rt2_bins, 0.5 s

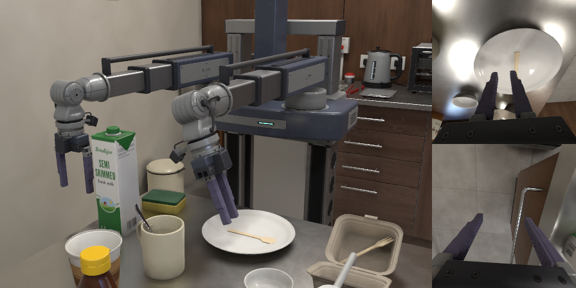R 660 -224 944, 0 0 -100, 0 100 0, 80. L 660 220 961, -1 38 -93, -100 -2 0, 23. Camera 1422 624 1379, -83 -47 -29, -49 87 -1

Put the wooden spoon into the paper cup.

0 128 128 128 128 128 128 0 104 133 128 127 127 123 182
